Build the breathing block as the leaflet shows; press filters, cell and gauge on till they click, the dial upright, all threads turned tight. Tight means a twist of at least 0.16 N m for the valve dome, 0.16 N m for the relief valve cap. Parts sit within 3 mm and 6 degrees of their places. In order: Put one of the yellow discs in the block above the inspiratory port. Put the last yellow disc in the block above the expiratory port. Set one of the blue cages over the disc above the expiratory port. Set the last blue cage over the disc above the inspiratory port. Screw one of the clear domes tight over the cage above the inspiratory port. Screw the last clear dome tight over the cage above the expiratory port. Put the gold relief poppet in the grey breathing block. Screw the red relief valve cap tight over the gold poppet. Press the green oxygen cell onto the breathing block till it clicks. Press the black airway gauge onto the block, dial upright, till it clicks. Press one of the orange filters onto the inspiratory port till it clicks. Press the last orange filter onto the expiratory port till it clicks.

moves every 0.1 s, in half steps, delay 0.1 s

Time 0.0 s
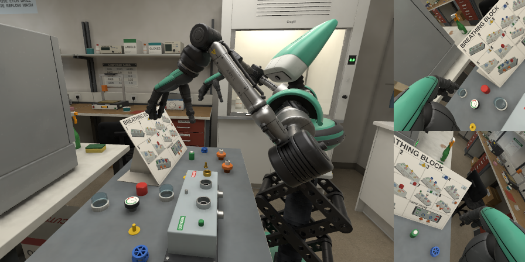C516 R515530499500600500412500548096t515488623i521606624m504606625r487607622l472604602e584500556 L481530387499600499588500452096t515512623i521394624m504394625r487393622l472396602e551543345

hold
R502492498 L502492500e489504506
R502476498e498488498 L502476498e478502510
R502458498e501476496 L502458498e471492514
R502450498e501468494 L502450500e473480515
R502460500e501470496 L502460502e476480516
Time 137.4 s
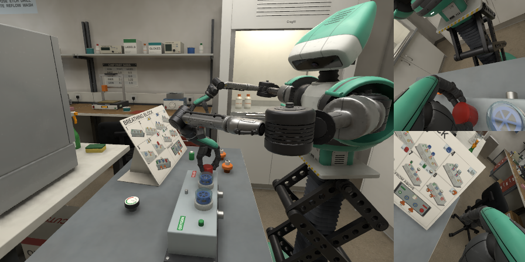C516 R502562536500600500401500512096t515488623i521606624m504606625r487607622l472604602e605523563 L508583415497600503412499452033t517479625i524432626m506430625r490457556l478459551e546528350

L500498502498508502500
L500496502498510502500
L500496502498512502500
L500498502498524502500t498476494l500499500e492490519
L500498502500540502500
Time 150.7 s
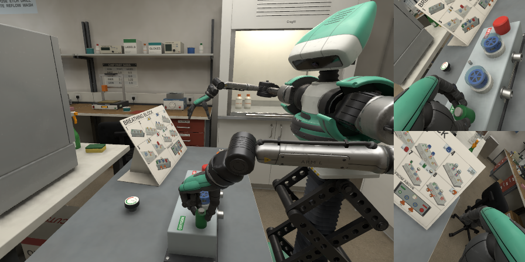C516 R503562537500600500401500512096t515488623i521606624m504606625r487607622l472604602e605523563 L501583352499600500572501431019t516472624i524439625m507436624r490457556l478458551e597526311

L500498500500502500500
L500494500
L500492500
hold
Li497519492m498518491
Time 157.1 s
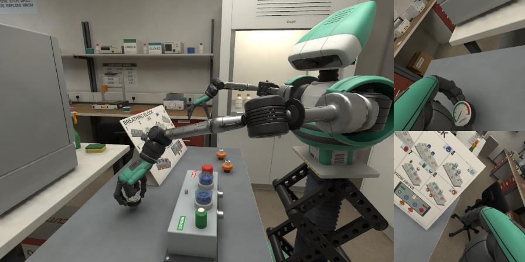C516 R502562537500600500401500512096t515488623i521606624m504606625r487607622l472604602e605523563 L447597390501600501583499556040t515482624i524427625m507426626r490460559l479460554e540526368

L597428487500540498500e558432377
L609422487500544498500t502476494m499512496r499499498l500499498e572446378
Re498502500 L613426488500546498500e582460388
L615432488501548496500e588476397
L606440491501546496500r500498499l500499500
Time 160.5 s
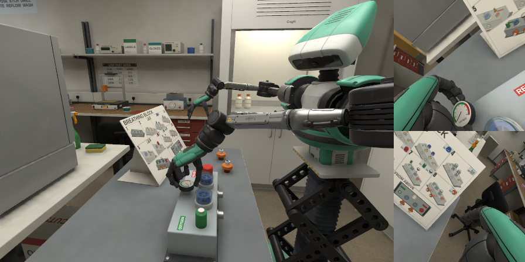C516 R502562537500600500401500512096t515488623i521606624m504606625r487607622l472604602e605523563 L490582386501600498600499492043t515484624i525426625m505425625r490457556l478458551e570515323

L500498500t500501500i500498500m500498500
Lt500503500i500497500m500497500
Lt500505500i500494500m500495500r500501502l500500502
Lt500503500r500502506l501502505
Lr500502504l501503505
Li499499500m501499500r500503504l501502505
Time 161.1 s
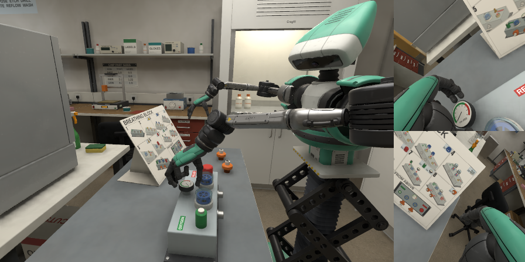C516 R502562537500600500401500512096t515488623i521606624m504606625r487607622l472604602e605523563 L490582386501600498600499492054t515488624i524419625m506419626r490459560l478459554e570515323

L500494500r500502504l500500503
L502488498t500499500i500501500m500501500r500500505l500500503
L502482498t500493500i500506500m500507500
L502480498t500488500i500512500m500512500
L502484498t500488500i500512500m500512500
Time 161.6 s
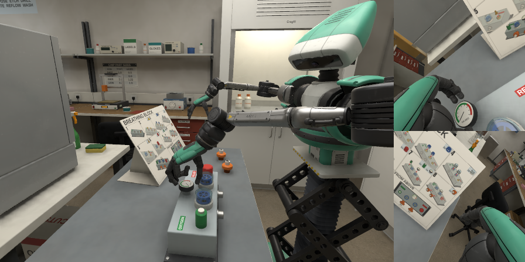C516 R502562537500600500401500512096t515488623i521606624m504606625r487607622l472604602e605523563 L490579386501600498600499492047t515485624i524423625m506423626r490460566l478461559e571515323

Lt500489500i500507500m500506500
Lt500497500i500505500m500505500
Lt500497500i500504500
Lt500496500i500505500m500506500
Lt500495500i500505500
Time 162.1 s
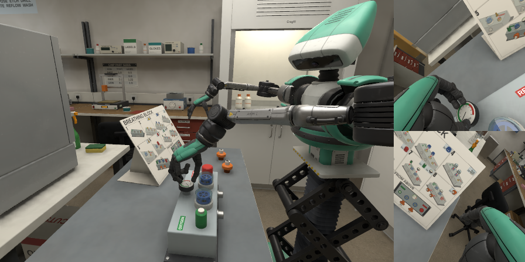C516 R502562537500600500401500512096t515488623i521606624m504606625r487607622l472604602e605523563 L490578386501600498600499492024t515473625i524435625m506434626r490460566l478461559e571514323

Lt500497500i500501500m500501500
Lt500494498i499504499m500504498r500500499
Lt500498500i500501500m500501500r500500501
Lt500493498i500504499m500504499r500500499l501500499
Lt501486496i499507498m500507498r500500497l501500497
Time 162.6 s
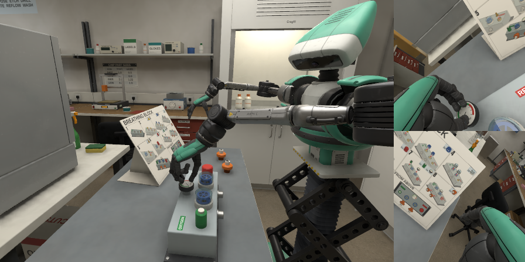C516 R502562537500600500401500512096t515488623i521606624m504606625r487607622l472604602e605523563 L490578386501600498600499492013t515467624i523439625m506439625r490460566l478461559e571514323

Lt500502500i500499500m500499500r500500501l500500501
Lr500500502l500500501
L500500500t499509503r500500502
L500504500
L500508500
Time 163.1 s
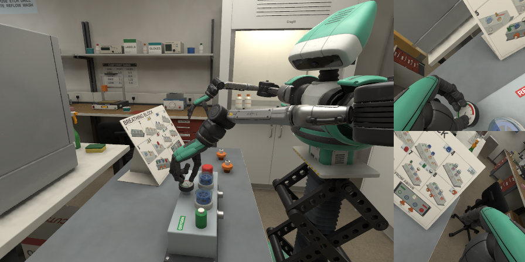C516 R502562537500600500401500512096t515488623i521606624m504606625r487607622l472604602e605523563 L490578386501600498600499492014t515468624i524439625m506439625r490460566l479461559e571514323

L500512500e500494502
L500512500
L500514500
L500520498
L500524498
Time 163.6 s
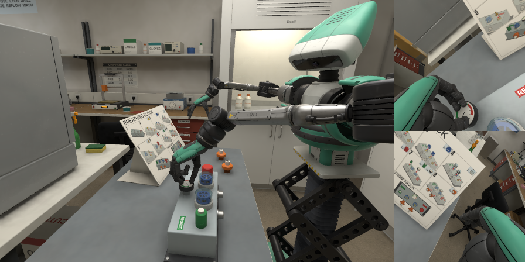C516 R503562537500600500401500512096t515488623i521606624m504606625r487607622l472604602e605523563 L490579386500600498600499492014t514468625i523439625m506439625r490460566l479461559e571514323

L500530498t501499500
L500534498i501498501
L501538496
L501542496t502497499m500499501
L494504499500500500500
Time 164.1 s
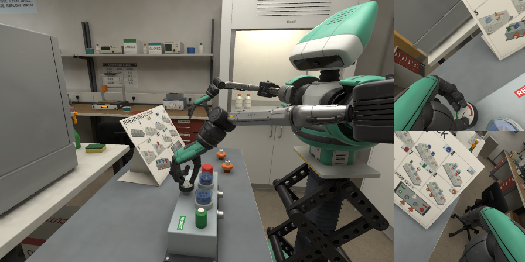C516 R503562537500600500401500512096t515488623i521606624m504606625r487607622l472604602e605523563 L490579386500600498600500492015t513469624i524440625m506439625r490460566l479461559e571514323

Lt503497500i501497502
hold
Lt500500501i500498500
Lt499500500
Lt499501500
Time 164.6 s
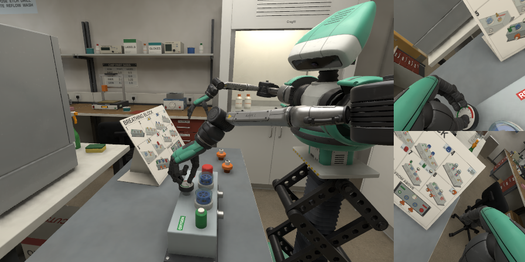C516 R502562537500600500401500512096t515488623i521606624m504606625r487607622l472604602e605523563 L489579386500600498600500492012t516466624i524440625m506439625r490460566l479461559e571514323

L500502498t499503500i500498501
L500496498i500498501
L500492498t499503501
Lt500501500
L500496500i500501500
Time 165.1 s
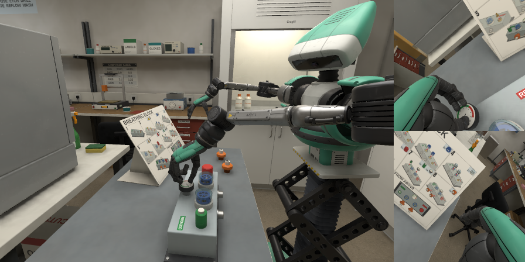C516 R502562537500600500401500512096t515488623i521606624m504606625r487607622l472604602e605523563 L489578386500600498600500492016t515469625i524437626m506439625r490460566l479461559e571514323

Lt500499500i500502499
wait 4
L502500500
hold
hold
L500500500
hold
Lt500501500i500499500m500499500
L504498501t500507500i500493500m500494500
L510498500t500512500i500488500m500488500
L510498500t500516500i500484500m500484500
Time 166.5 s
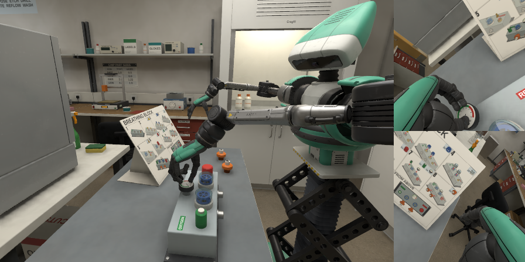C516 R502562537500600500401500512096t515488623i521606624m504606625r487607622l472604602e605523563 L490578386500600498600500492017t515469625i524437625m506437625r490460566l479461559e571514323

Lt500515500i500486500m500486500
L500504502m500491500
L498512502
L498520502
L500522502
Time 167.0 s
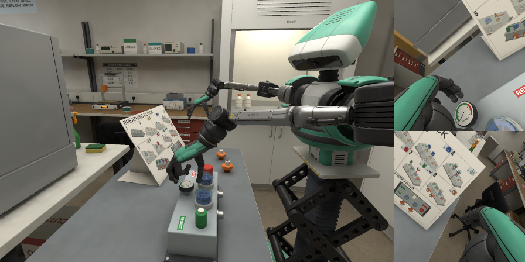C516 R502562537500600500401500512096t515488623i521606624m504606625r487607622l472604602e605523563 L491579386500600498600500492054t515488625i524419625m506419625r490460566l479461559e571514323

L500514500
L500506500
hold
Lt500498500i500501500m500501500
Lt500494500i500505500m500505500
hold
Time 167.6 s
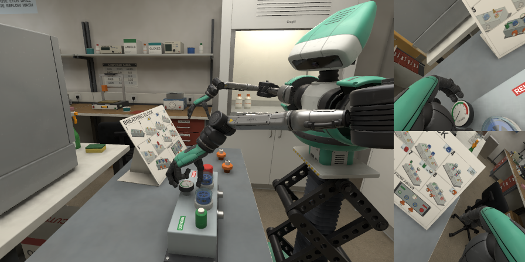C516 R502562537500600500401500512096t515488623i521606624m504606625r487607622l472604602e605523563 L490582387500600498600500492055t515488625i524419625m506418625r490460566l479461559e571515323

Lt500495500i500505500m500505500
Lt500496500i500504500m500501500
Lt500496500i500505501
Lt500499499i499500500m500501499
Lt501491498i499503499m500506498r500500498l500500499
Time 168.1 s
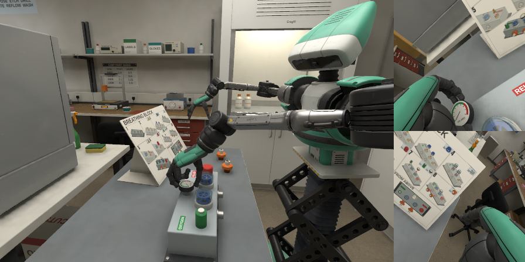C516 R502562537500600500401500512096t515488623i521606624m504606625r487607622l472604602e605523563 L490582387500600498600500492043t515482625i524425626m506422626r490460566l479461559e571515323

Lt501482496i499508498m500510497r500500497l500500497
Lt502478495i499511498m500512497r500500497
Lr500500497l501499497
Lt501478495i499511498m499513497r500500497
Lr500500497l501499498
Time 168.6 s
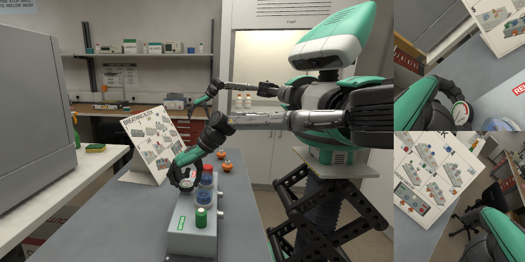C516 R502562537500600500401500512096t515488623i521606624m504606625r487607622l472604602e605523563 L490582387500600498600500492040t515480624i524426625m506424625r490460562l479460556e571515323

Lr500500497l500500498
Ll500500498
Lr500499497l500500498
hold
hold
L500496498m500512497r499499499l500499499
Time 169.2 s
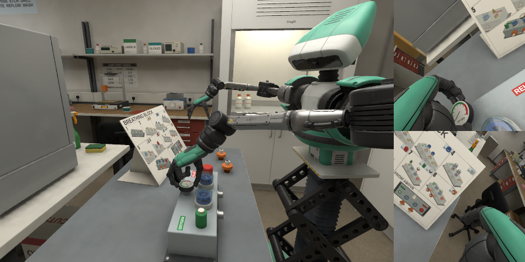C516 R502562537500600500401500512096t515488623i521606624m504606625r487607622l472604602e605523563 L490582387500600498600500492039t515480624i524427625m506424625r491459557l479459552e571515323

L500494498
hold
Lr500499499
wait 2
Lt501489498i499505499m500506499
L500496498t500501500i500501500m500501500
Li500499500m500499500
L500496500t500501500i500498500m500498500
L502494500t500501500i500498500m500498500
L502490500t500502500i500498500m500497500
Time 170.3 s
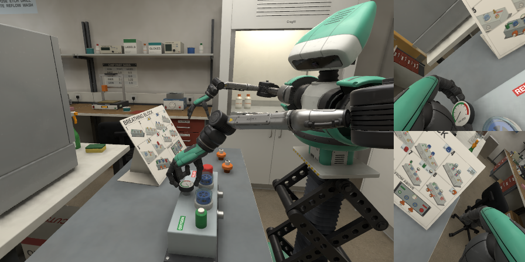C516 R502562537500600500401500512096t515488623i521606624m504606625r487607622l472604602e605523563 L490582386500600498600500492044t515482624i524425625m506422626r490458556l478458551e571515323

L500470500t500508500i500493500m500494500r500501504l500501502
R500500500 L500450508502502498500t500507500m500496500l501503503e506480499
L501438537509510494500i499495500m500498500r500503504l500502505
L503444568519520487500t500501500r500501505
L503464595526526485500l500500502
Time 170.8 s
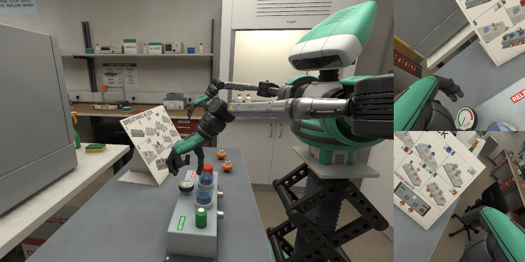C516 R502562536500600500401500512096t515488623i521606624m504606625r487607622l472604602e605523563 L491572391502600502599498488057t515489624i524417625m506417626r490460561l478461555e571512323

L504486611528528483500r500499503l501500502
L506506620527528485500r500500502e450496543
L506514622529526488500r500500502l500500502e450504545
L506520620529524489500l500500502e449512549
L507526618531524490500e449524553
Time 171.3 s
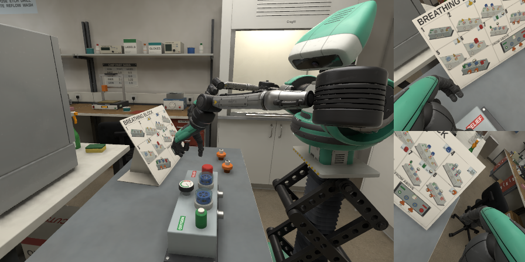C516 R502562537500600500401500512096t515488623i521606624m504606625r487607622l472604602e605523563 L493570420518596522593491464057t515489624i524417625m506417626r490460565l478461559e560510333

L505530617530524492500
L504532611530522492500
L505532597530520494500
L504528580527516495500
L504524562523514498500
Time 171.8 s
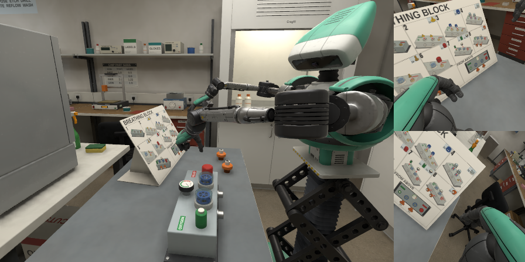C516 R502562537500600500401500512096t515488623i521606624m504606625r487607622l472604602e605523563 L494577447531586540583496445057t515489624i524417625m506417626r490460566l478461560e549519346

L503520546518510500500
L501512525513506498500
hold
hold
hold
